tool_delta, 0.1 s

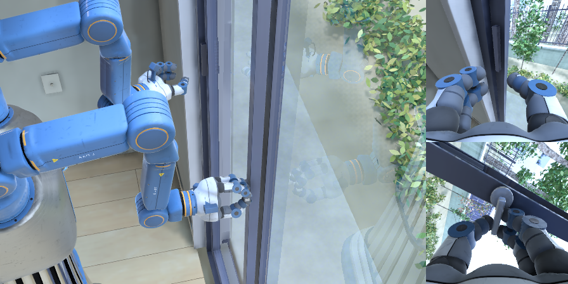R 50 1307 988, 97 7 22, -3 -91 41, 5, tips 0 -16 116, 14 14 118, -16 9 115. L -123 1319 1413, 70 17 69, 70 0 -71, 30, tips 0 27 116, 15 -26 117, -15 -26 118. Camera 2367, -1 75 66, 100 1 0

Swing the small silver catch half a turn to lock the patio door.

R507516498499501455495t500511493i502490494m501497498 L500499500500500500501t500500500i500500500m500500500
